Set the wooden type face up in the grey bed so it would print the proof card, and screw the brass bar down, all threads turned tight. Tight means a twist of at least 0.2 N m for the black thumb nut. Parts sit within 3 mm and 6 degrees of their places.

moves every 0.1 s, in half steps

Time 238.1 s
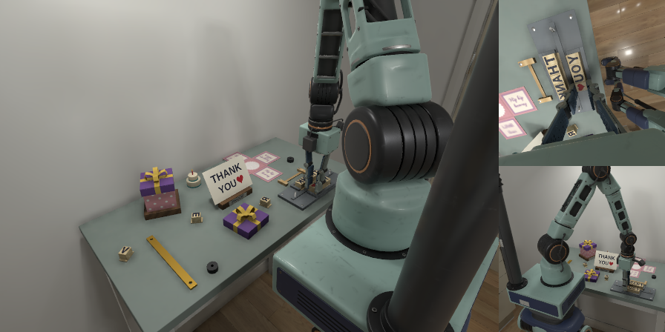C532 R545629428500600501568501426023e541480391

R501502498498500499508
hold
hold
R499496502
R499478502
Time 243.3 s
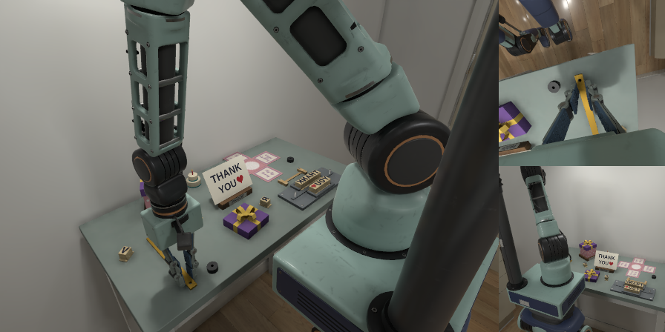C532 R461635353500600500426500432017e488484336

R500474500
R499448502e538470471
R502434501
R506430505502504501500
R525428527502516501500
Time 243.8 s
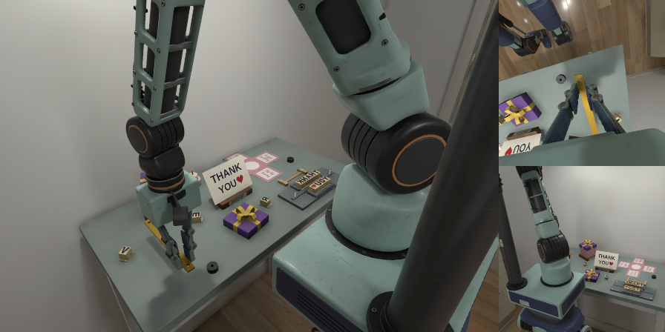C532 R462620354500600500424500435017e499476331

R547428546500528500500
R558426556500534500500
R558424556501536498500
R556426555501534498500
R555432557503534499500
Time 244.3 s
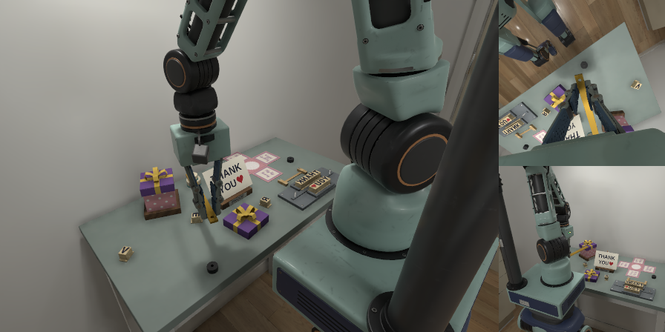C532 R478599369499600499408499462017e523465335

R563456563503538499500
R569482570501542498500
R572496573501544498500
R573502574503546499500
R574510572503544499500
